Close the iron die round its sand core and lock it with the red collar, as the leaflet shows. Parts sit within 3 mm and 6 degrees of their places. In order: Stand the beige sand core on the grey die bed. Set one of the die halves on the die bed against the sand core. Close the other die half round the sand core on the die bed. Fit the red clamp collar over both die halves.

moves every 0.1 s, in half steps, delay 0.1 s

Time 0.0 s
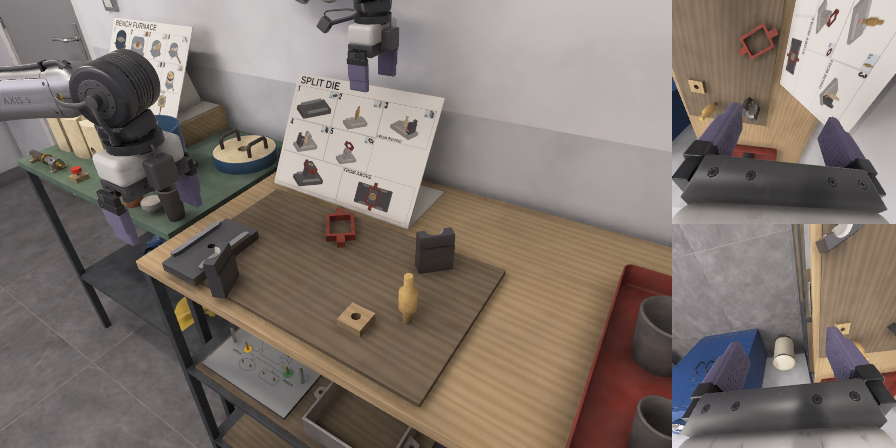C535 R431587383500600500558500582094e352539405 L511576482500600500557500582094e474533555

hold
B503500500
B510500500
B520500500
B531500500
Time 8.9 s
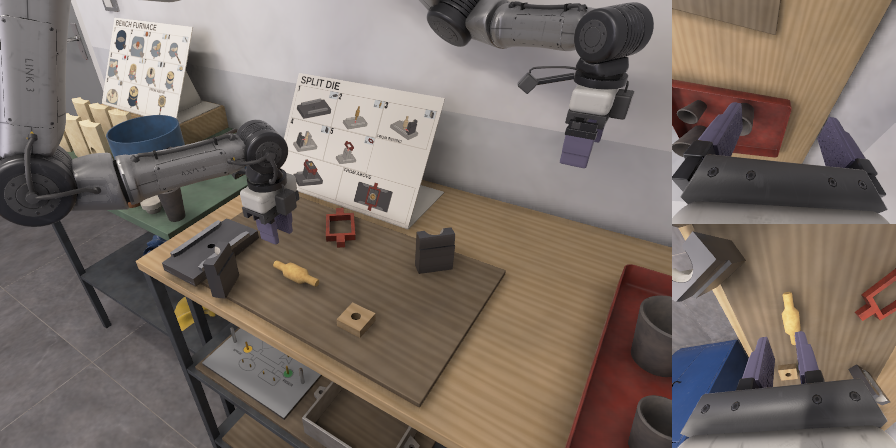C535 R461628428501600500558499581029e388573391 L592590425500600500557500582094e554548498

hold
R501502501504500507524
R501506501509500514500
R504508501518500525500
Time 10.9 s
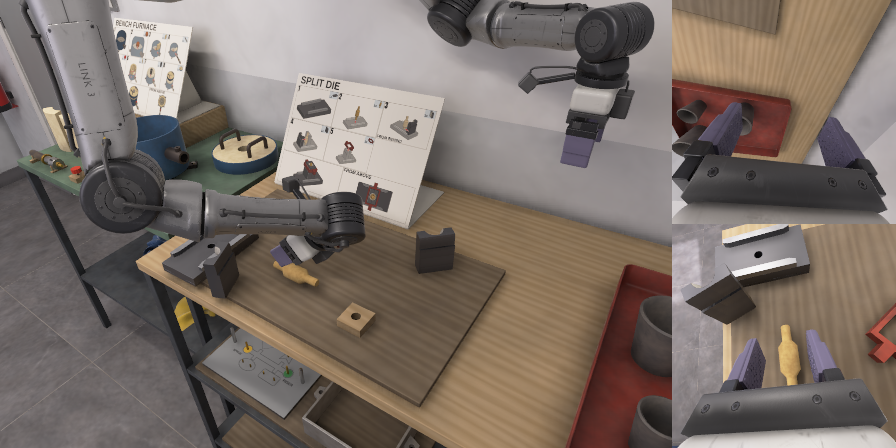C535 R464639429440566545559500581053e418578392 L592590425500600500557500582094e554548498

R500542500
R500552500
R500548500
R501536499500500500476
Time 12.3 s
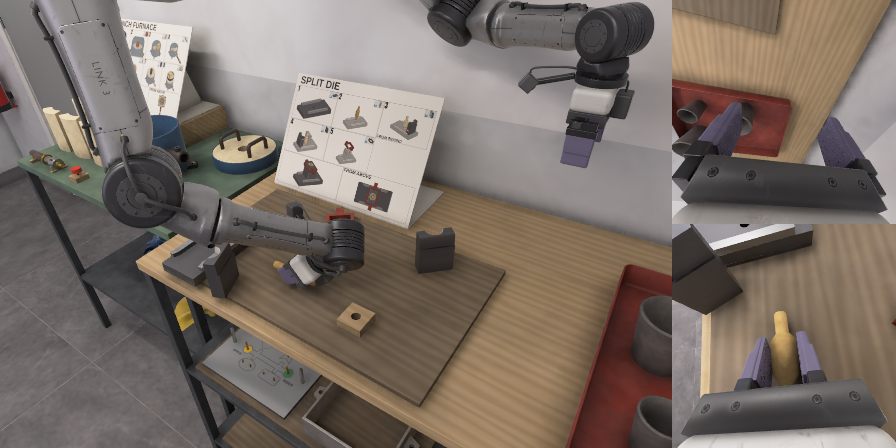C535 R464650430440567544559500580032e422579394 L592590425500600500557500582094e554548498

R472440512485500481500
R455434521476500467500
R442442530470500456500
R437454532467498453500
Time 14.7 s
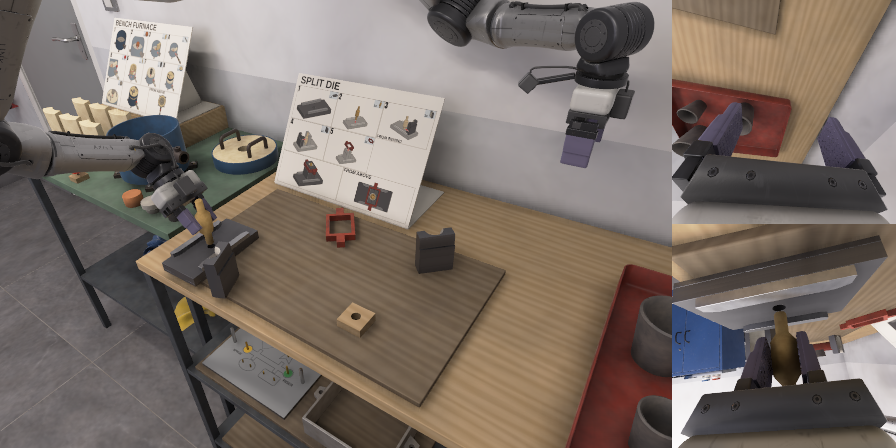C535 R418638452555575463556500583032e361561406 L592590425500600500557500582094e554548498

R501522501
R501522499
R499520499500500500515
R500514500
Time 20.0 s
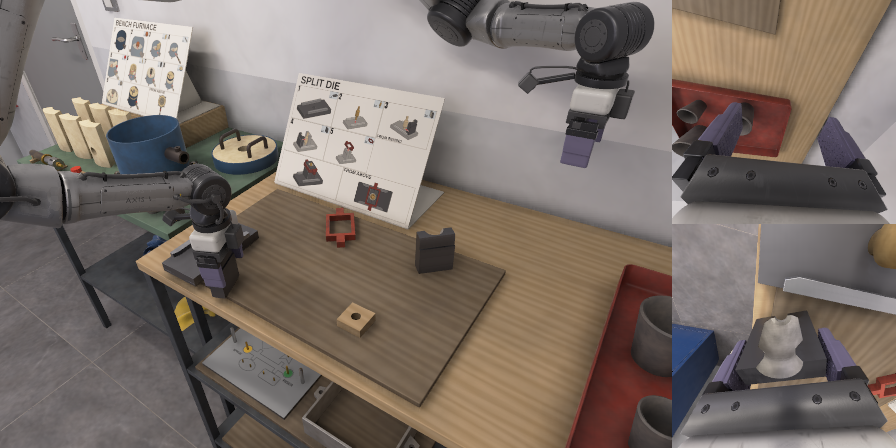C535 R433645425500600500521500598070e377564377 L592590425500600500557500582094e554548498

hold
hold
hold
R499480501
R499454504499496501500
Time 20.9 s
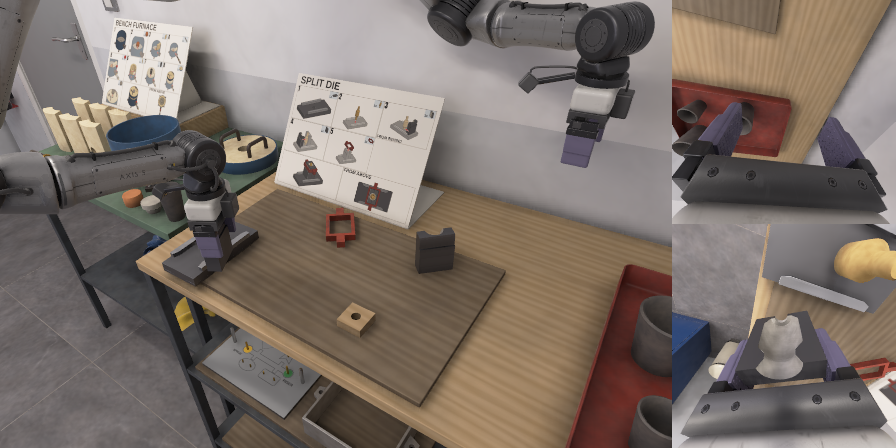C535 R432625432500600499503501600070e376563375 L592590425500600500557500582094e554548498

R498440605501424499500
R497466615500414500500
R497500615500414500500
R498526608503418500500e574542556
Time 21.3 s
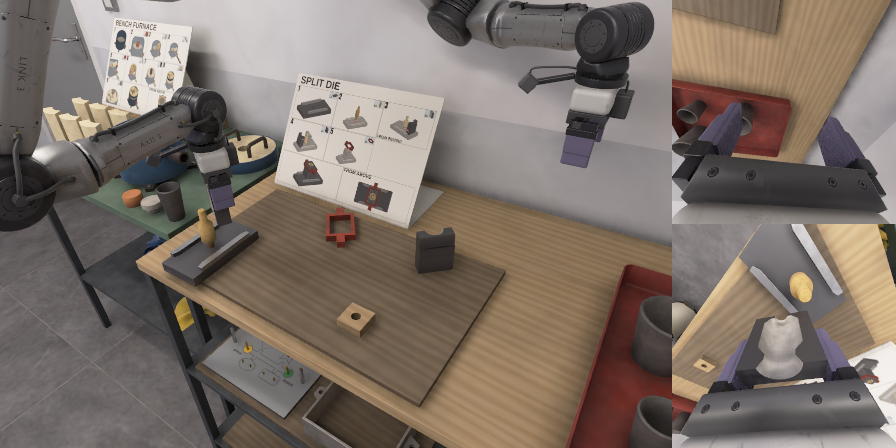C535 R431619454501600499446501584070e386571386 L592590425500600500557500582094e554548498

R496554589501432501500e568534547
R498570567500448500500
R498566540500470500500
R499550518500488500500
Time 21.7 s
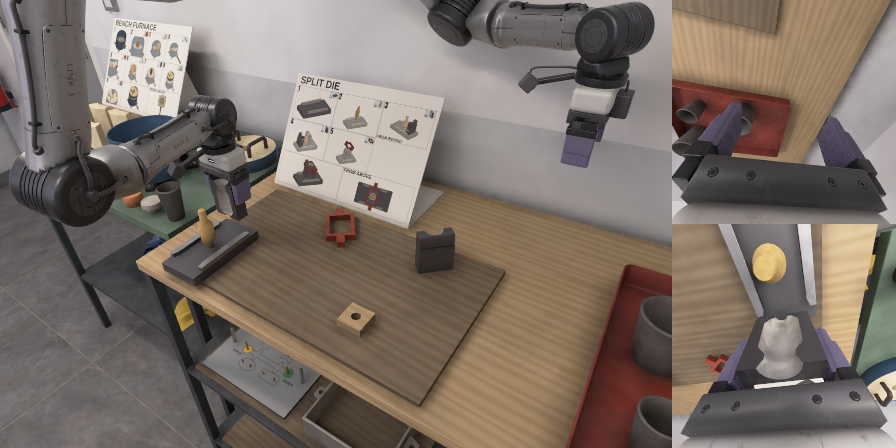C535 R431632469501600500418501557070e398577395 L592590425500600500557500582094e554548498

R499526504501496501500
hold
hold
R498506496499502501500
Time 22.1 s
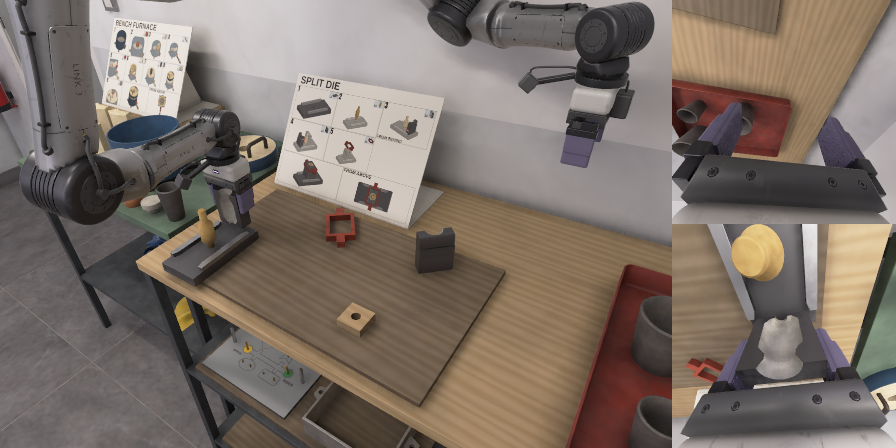C535 R431636470501600501417500556070e398577395 L592590425500600500557500582094e554548498

R495516490
R489514482499502501500
R482506472
R473500464
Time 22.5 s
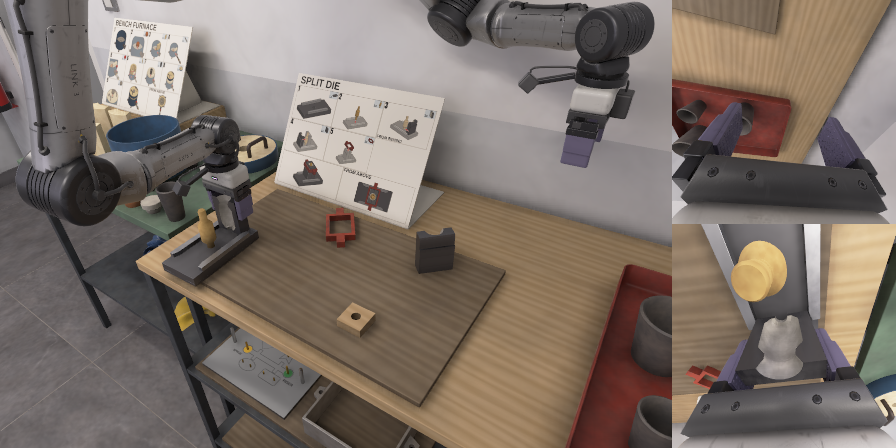C535 R429639466500600500418500557070e397576393 L592590425500600500557500582094e554548498

R467498456
R467496456
R473496461e486484462
R484496476
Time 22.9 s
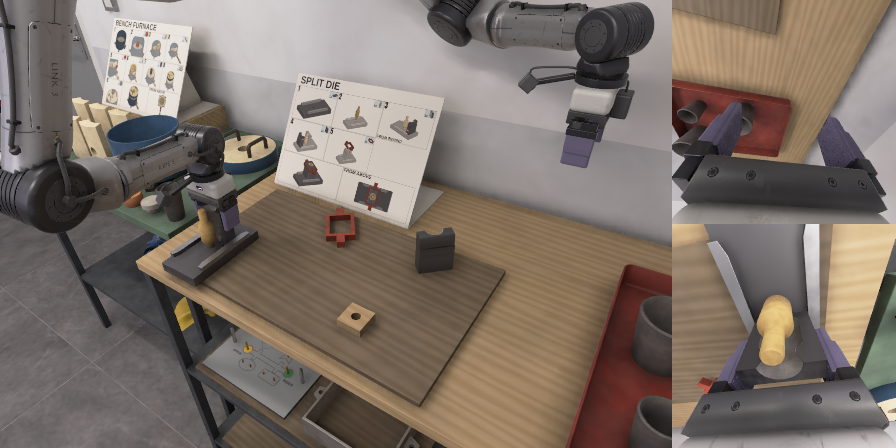C535 R423639458500600500418500557070e392573385 L592590425500600500557500582094e554548498

R493502488500500500514
hold
R500500497
hold
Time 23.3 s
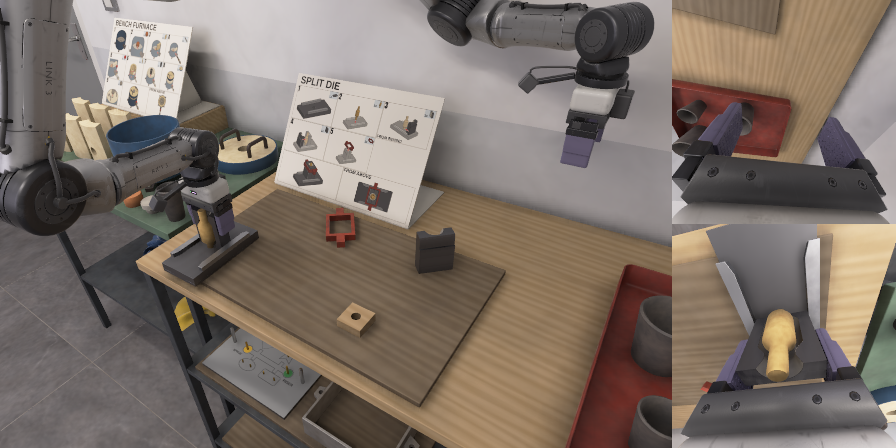C535 R422640456500600500418500557080e392572383 L592590425500600500557500582094e554548498

R500502500
R500502500
hold
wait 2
R500480500500500500504
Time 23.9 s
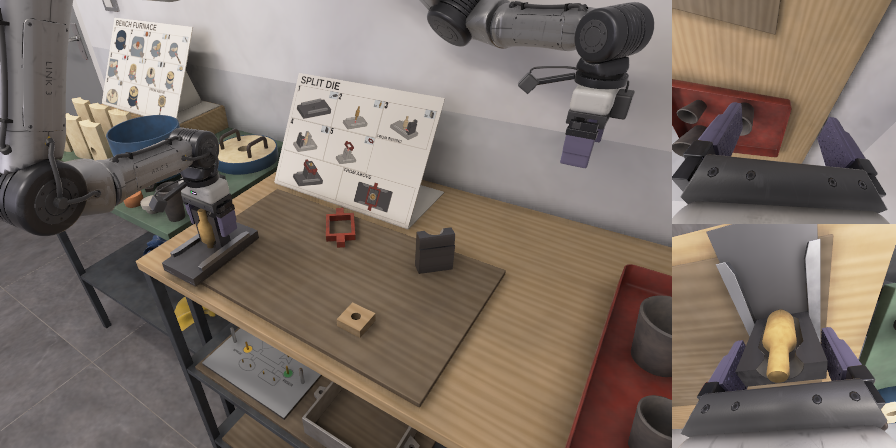C535 R422640456500600500418500557084e392572383 L592591425500600500557500582094e554548498

R500456500
R499434499
R501426499
R517444497500496500500
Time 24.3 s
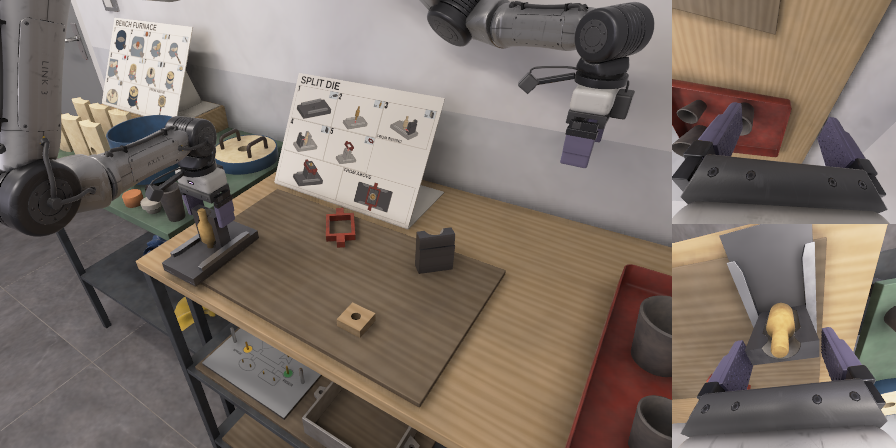C535 R422630456500600500418500557088e389571381 L592591425500600500557500582094e554548498

R541468492500492500500
R579486483500486500500e559514490
R607494477500482500500e583516487
R624498473500478500500e594514487
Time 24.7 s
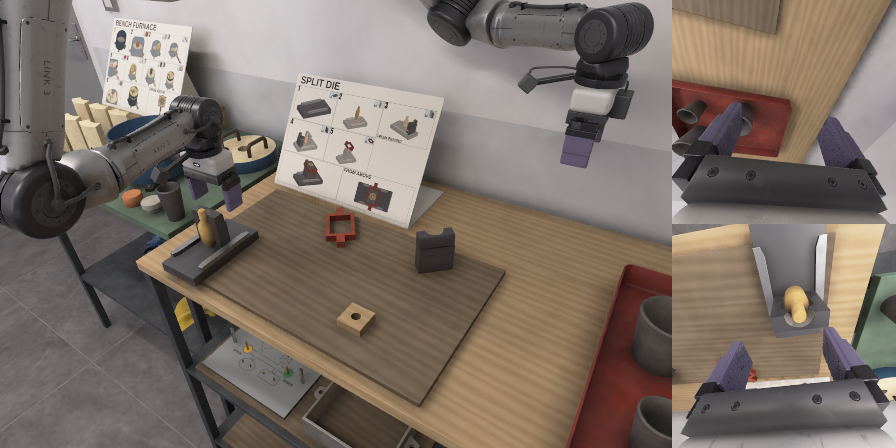C535 R433623453500600500414500550088e400573379 L591591425500600500557500582094e554548498

R625500472500476500500e597508487
R626502470500476500500
R628504472499476499500
R629506473499478499500
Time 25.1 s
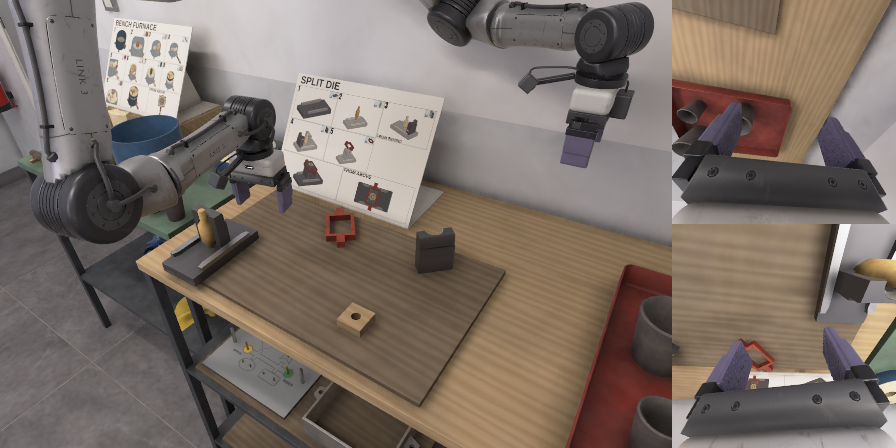C535 R459624447500600500406500535088e421574377 L592591425500600500557500582094e554548498

R626506473500478500500
R626506470501476499500
R626506470501476499500
R628506472500478500500
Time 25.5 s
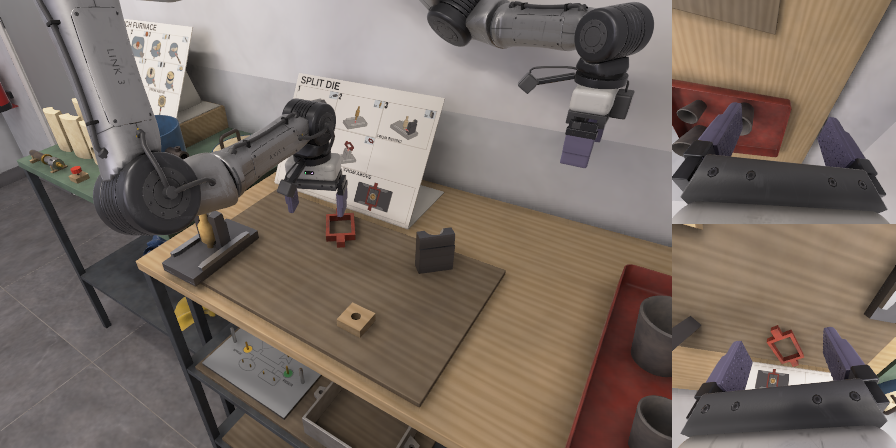C535 R486625442501600500402501518088e440571376 L592590425500600500557500582094e554548498

R626508473500478500500
R628510472501476499500
R626510470501476499500
R622512472499478499500
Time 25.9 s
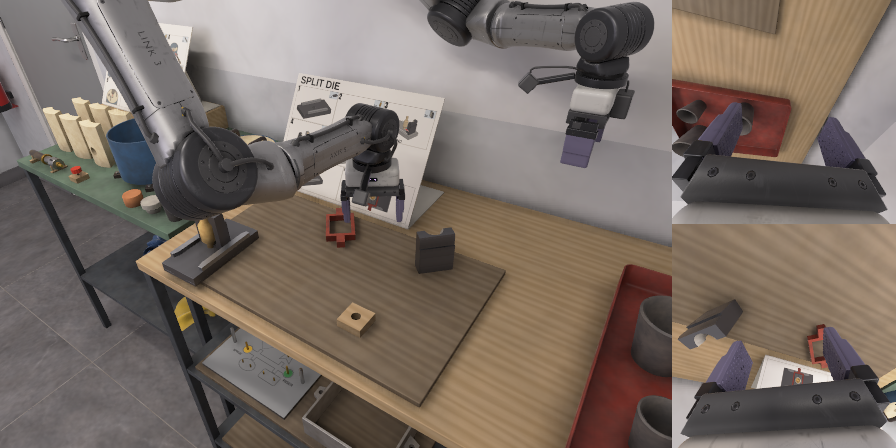C535 R513627436500600501400500501088e459564379 L592591425500600500557500582094e554548498

R614512475499480499500
R589514481499484499500
R559512487501488499500
R528508493
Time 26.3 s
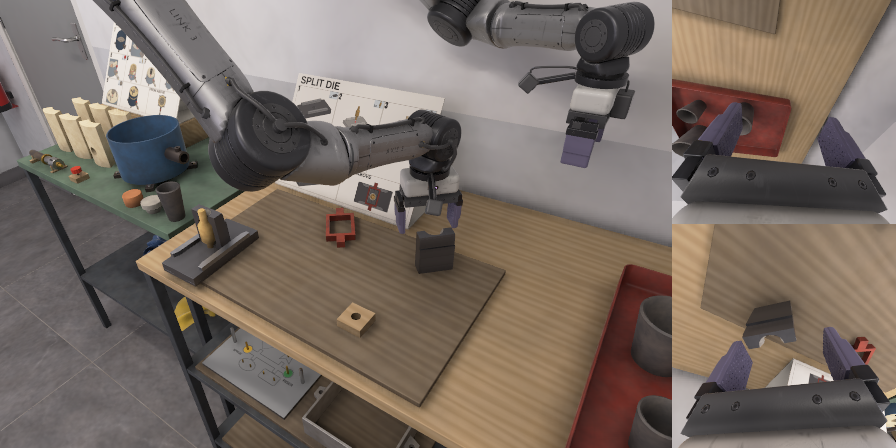C535 R535630431500600500401500488088e472559386 L592590425500600500557500582094e554548498

hold
R500502500499500499500
hold
R499502499
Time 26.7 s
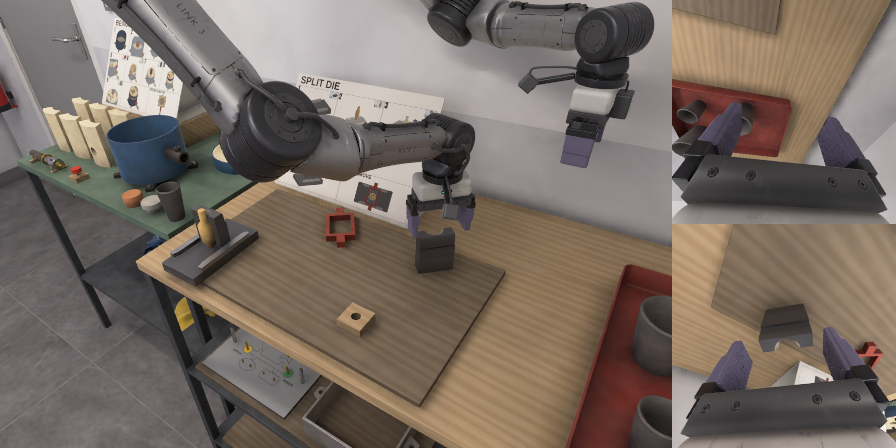C535 R537631431501600500401501486088e473558387 L592591425500600500557500582094e554548498

R499514499499502501500
R497530497
R497548500
R499558499
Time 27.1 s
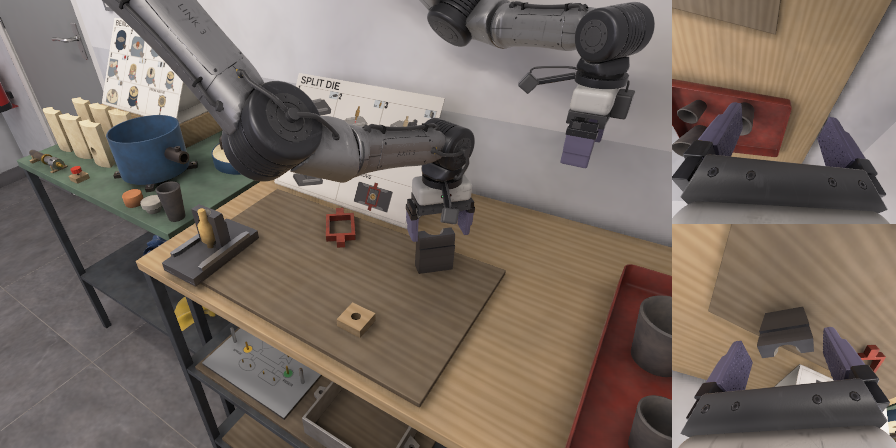C535 R537635430500600500401500487088e473559390 L592590425500600500557500582094e554548498

R500552500
R500538500499500499470
R500524500
R500514500
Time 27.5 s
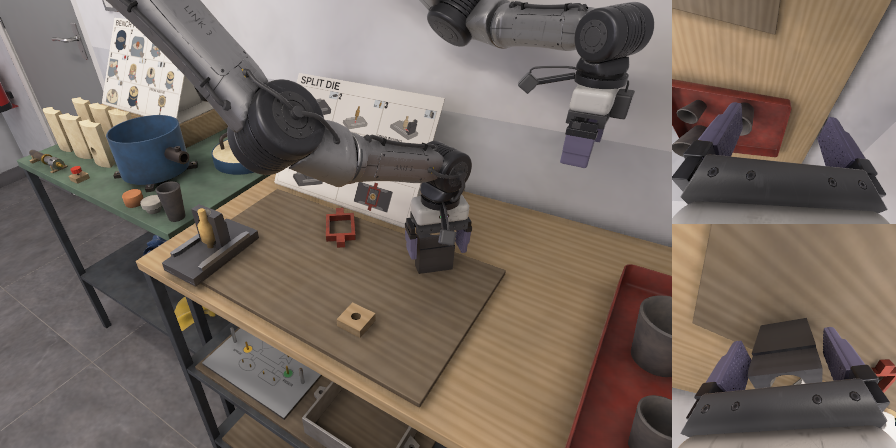C535 R537645430500600499401500487088e473560396 L592590425500600500557500582094e554548498

hold
hold
hold
hold
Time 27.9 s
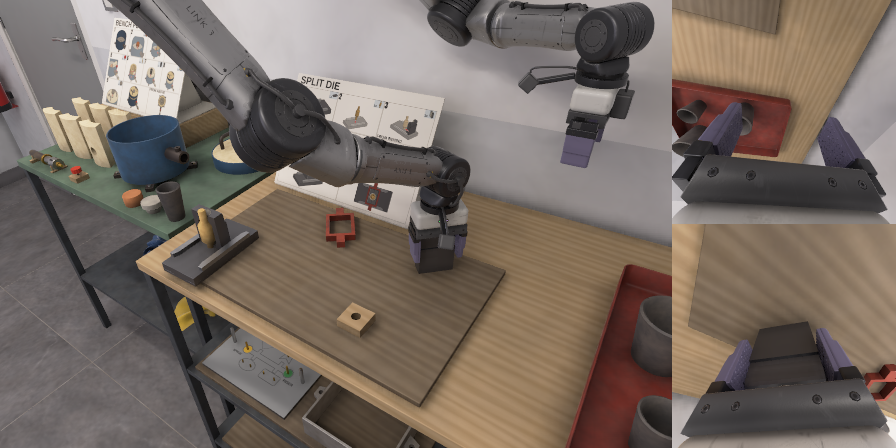C535 R537646430501600499401501487070e473560396 L592590425500600500557500582094e554548498

hold
hold
R483486501500502500500
R460474501500506500500
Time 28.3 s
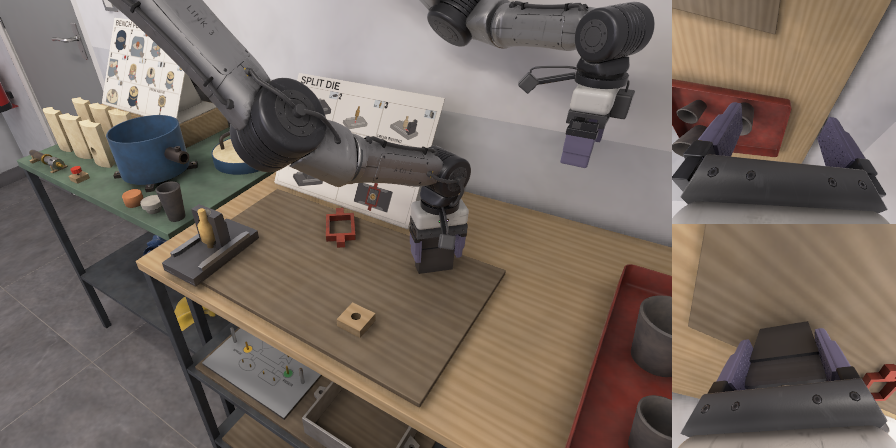C535 R536645430500600499401500488070e472561395 L592590425500600500557500582094e554548498

R427464502500512500500e445516430
R400458502500516500500
R378460504501520501500
R369468506501520501500
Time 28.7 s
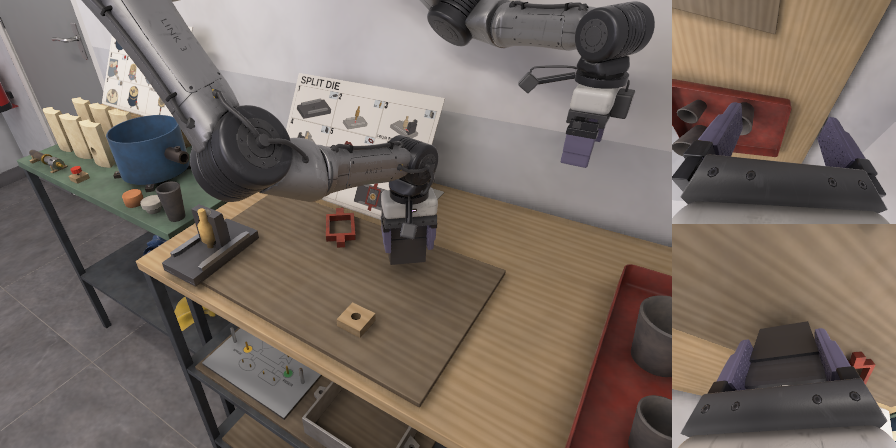C535 R516638431500600499400500498070e458565380 L592590425500600500557500582094e554548498

R369474506501522501500
R370476504501522499500
R369480506501522499500
R367482507501520501500
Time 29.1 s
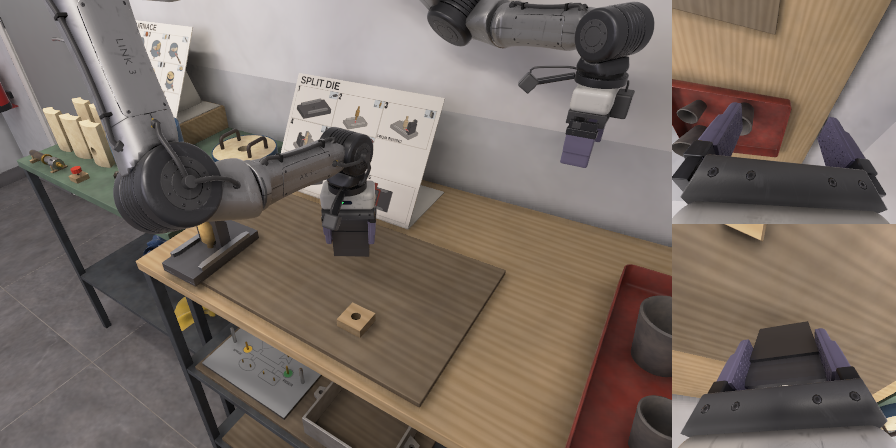C535 R488633431501600499401501514070e436569371 L592590425500600500557500582094e554548498

R369484506501520501500
R370484504500522500500
R367488504500522500500
R367490507501520501500
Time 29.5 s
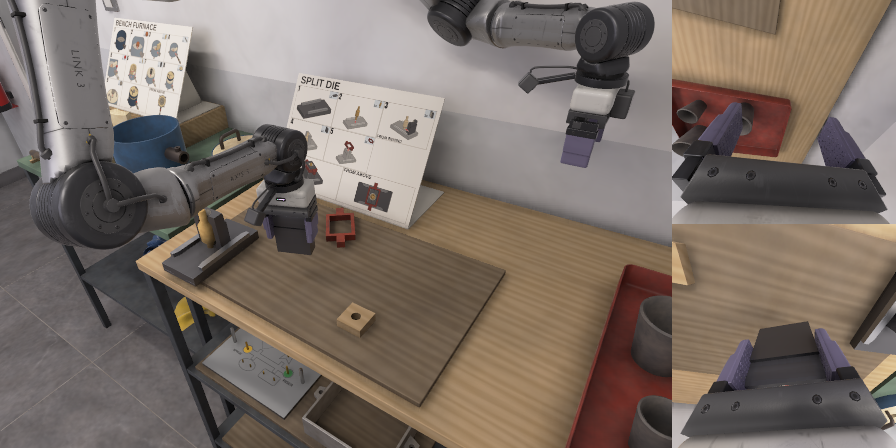C535 R460631432501600499404501530070e414569367 L592590425500600500557500582094e554548498

R366492506501520501500
R367494504500522500500
R364496505500522500500e404470492
R367500504500522500500e412466492
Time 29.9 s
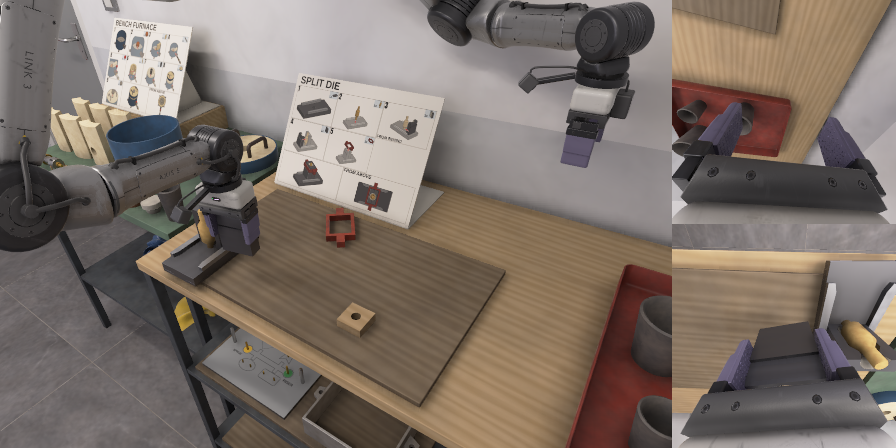C535 R432630433501600499410501544070e392564365 L592591425500600500557500582094e554548498

R376508504501520501500
R386516505501518501500
R417524504500512500500
R449524502500506500500
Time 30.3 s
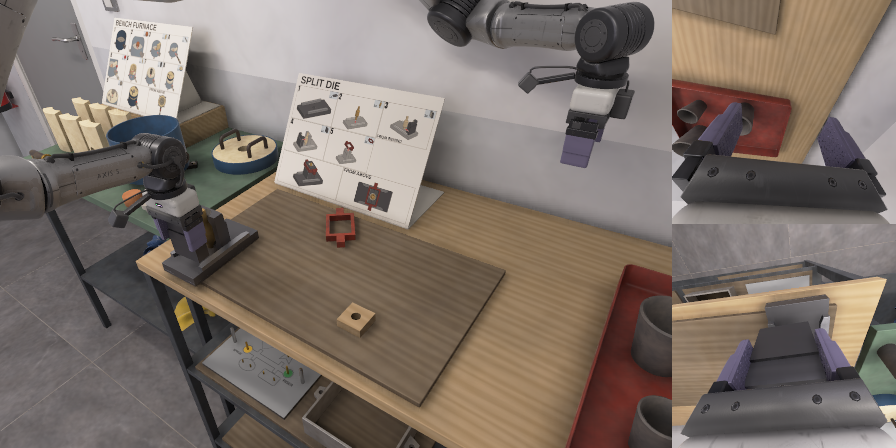C535 R409634434501600499417501555070e377558365 L591591425500600500557500582094e554548498

R482516499
R496502499501502501500
hold
R500494500500500500500
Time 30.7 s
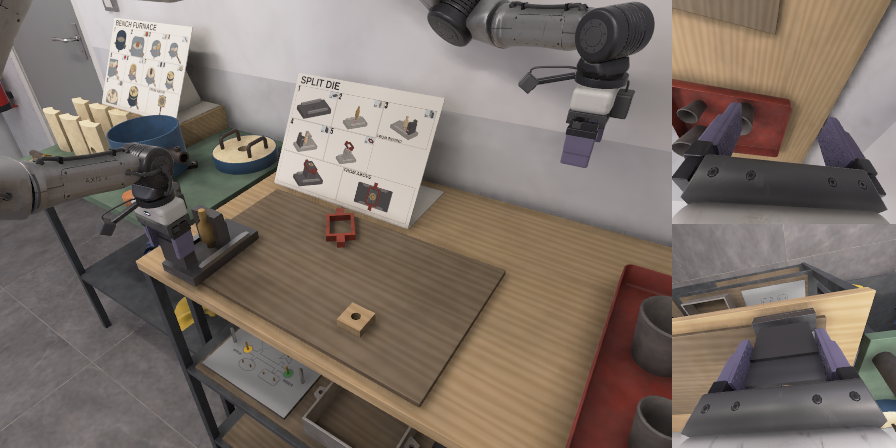C535 R407637434500600500418500557070e376558366 L592590425500600500557500582094e554548498

R500496500
hold
R503504503
R506512505
R512512514
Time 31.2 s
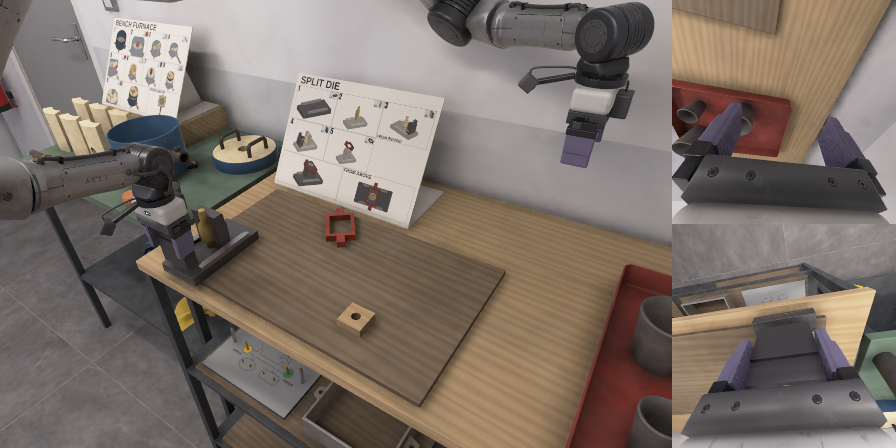C535 R407638434500600500417501556070e377559367 L592590425500600500557500582094e554548498

R518504525
R525500537
R530498544
R530494544
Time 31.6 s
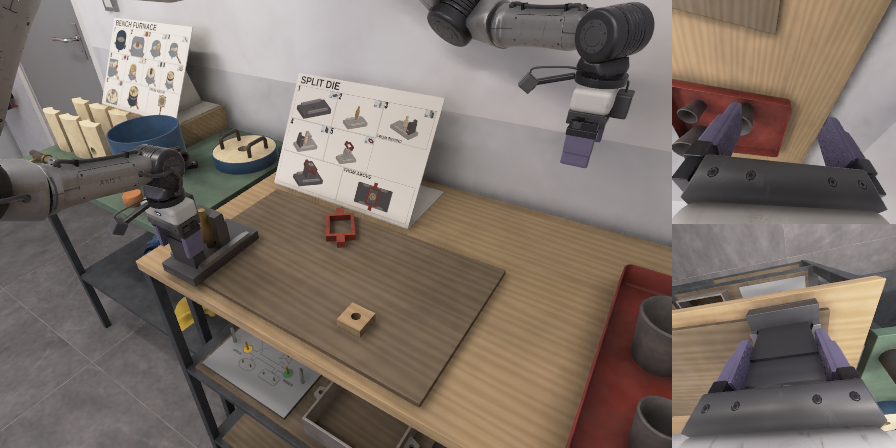C535 R411640440500600499417501556070e380564373 L592590425500600500557500582094e554548498

R527494539
R516496526
R507502512500500500514
R501502501
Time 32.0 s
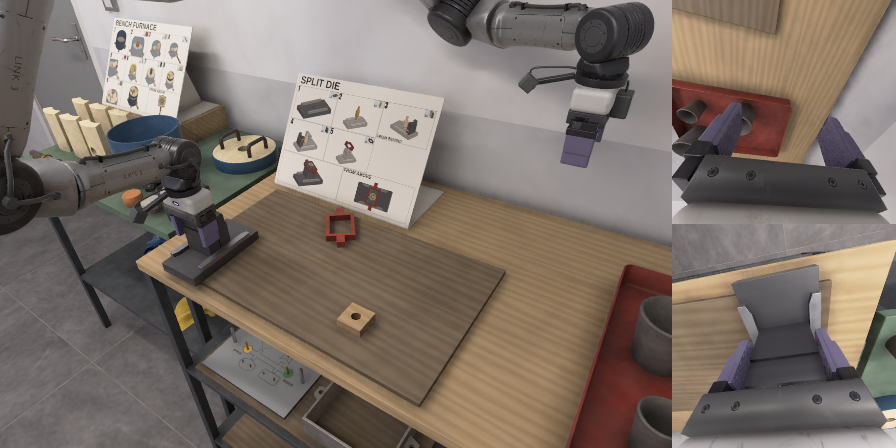C535 R416640447500600499417501556070e382567378 L592590425500600500557500582094e554548498

R501502501
hold
R500502500499500499500
hold
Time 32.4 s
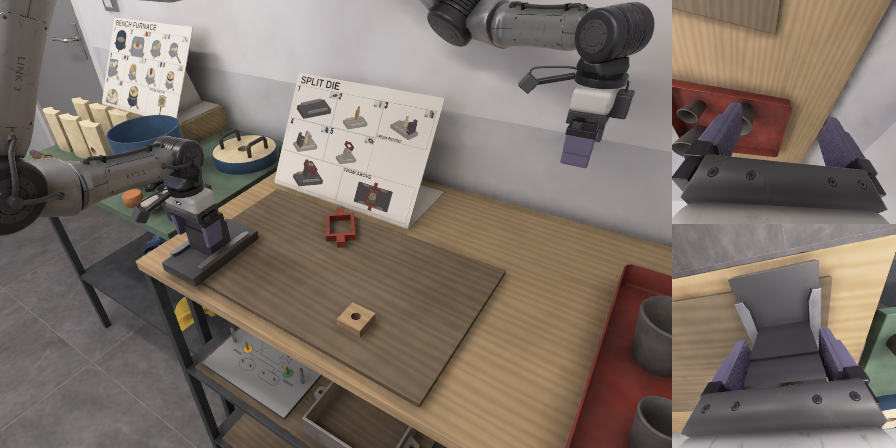C535 R416640448500600499417500556084e383567378 L592591425500600500557500582094e554548498

hold
hold
hold
R500478500e503496491
R500454500
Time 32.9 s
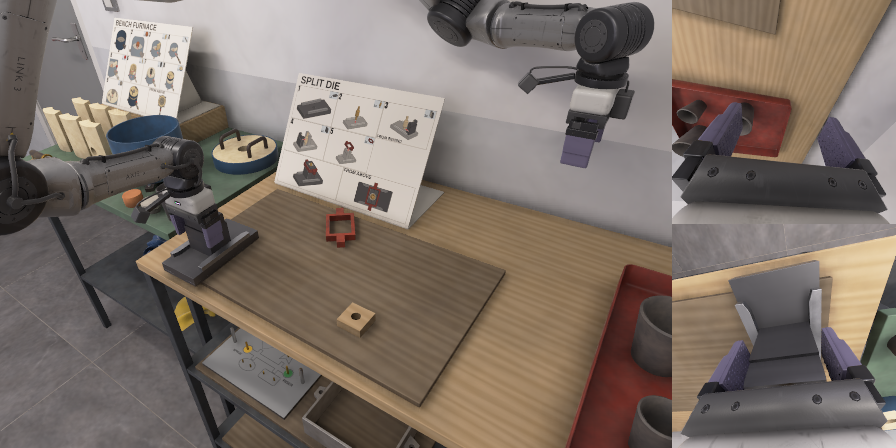C535 R416639448500600499417501556084e383567378 L592591425500600500557500582094e554548498

R503434500
R510430501500498500500
R537442510500492500500
R567462519500484500500
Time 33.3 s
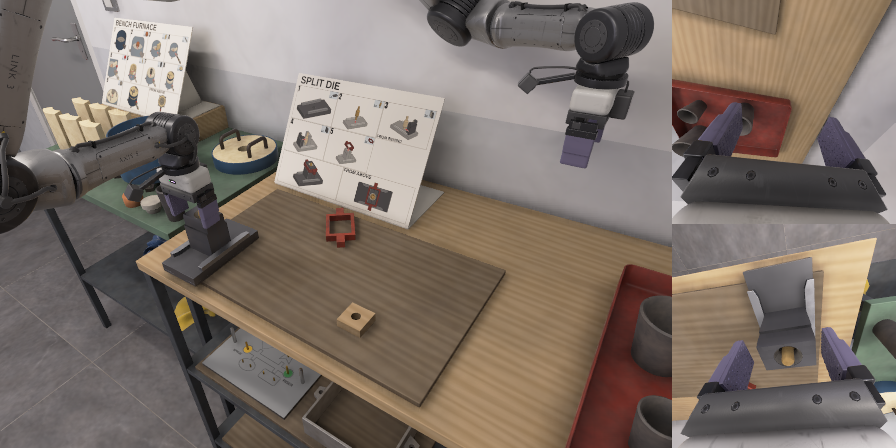C535 R419626448500600499416501554084e383566377 L591591425500600500557500582094e554548498

R599484529500476500500
R619500534500472500500e603546536
R629514538500470500500e617542539
R627522537500470500500
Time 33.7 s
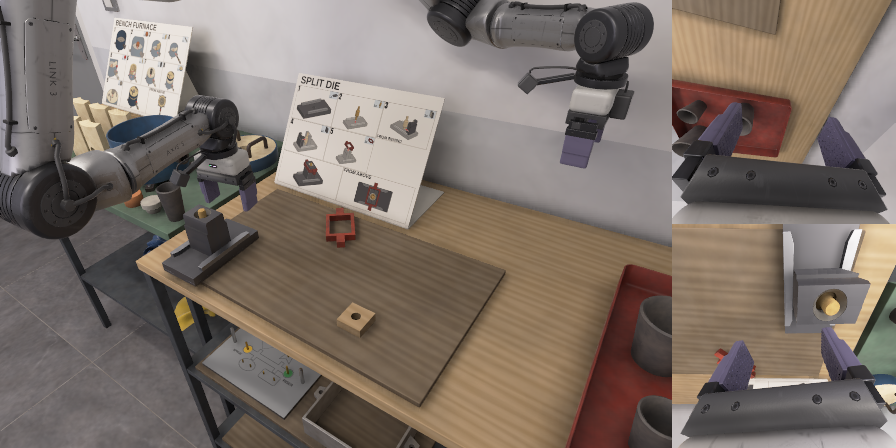C535 R442625455501600499407501537084e402575384 L592591425500600500557500582094e554548498

R626528535500470500500
R624534534501470499500
R621542534503472500500
R617548533501474501500
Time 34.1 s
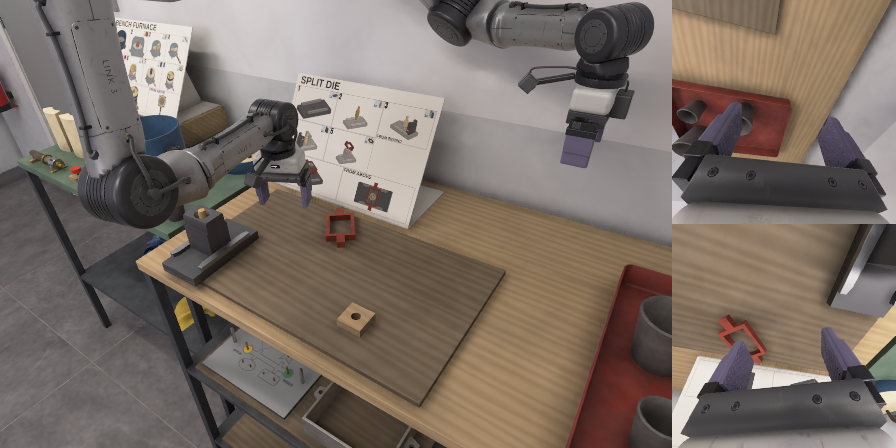C535 R468632463501600500401501516084e425578393 L592590425500600500557500582094e554548498

R610556532500474500500
R599562529501476499500
R567558519501484499500
R536548509501492499500
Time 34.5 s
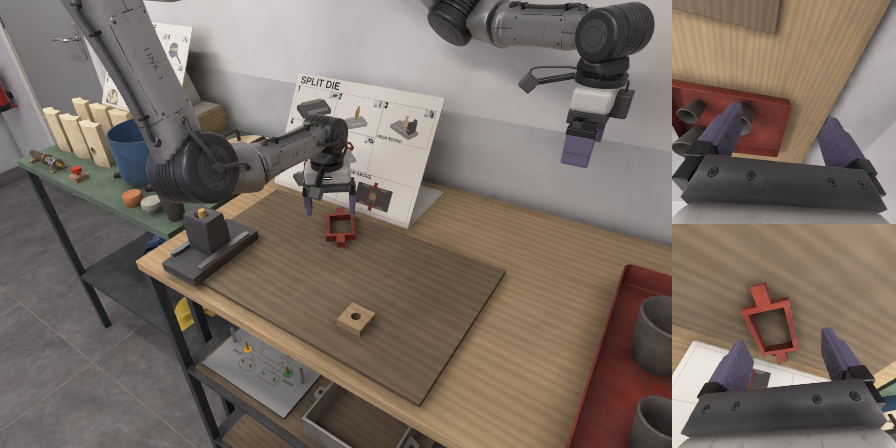C535 R488644468500600500400500500084e442576404 L592590425500600500557500582094e554548498

R511528502
hold
R499500501
hold
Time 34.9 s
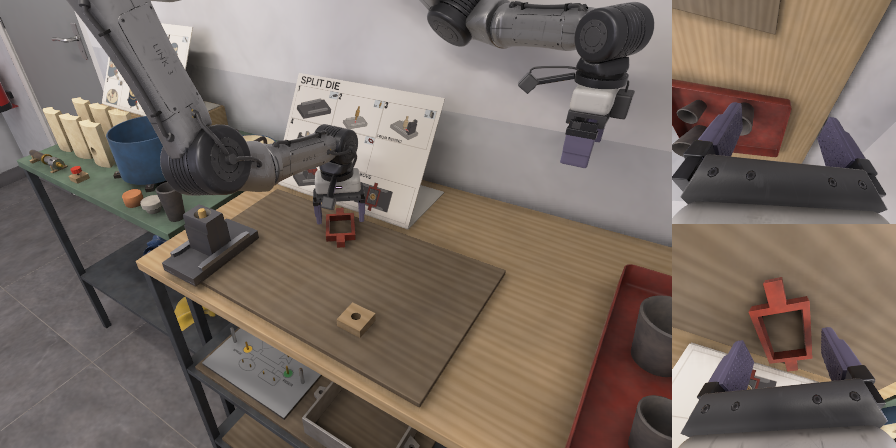C535 R490648469501600500400501499084e444576406 L592590425500600500557500582094e554548498

hold
hold
R499512499
R499526499499500501500
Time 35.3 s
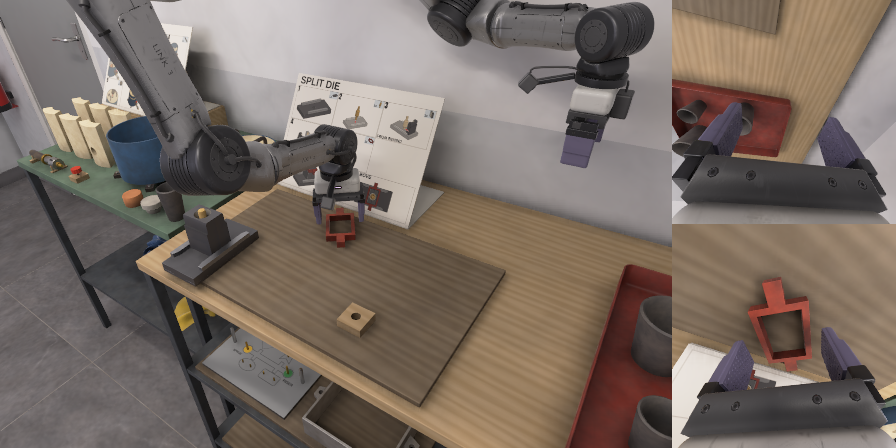C535 R489649469501600500400501499084e444576406 L592590425500600500557500582094e554548498

R499532499
R500528500499500501470
R499520499
R500510500
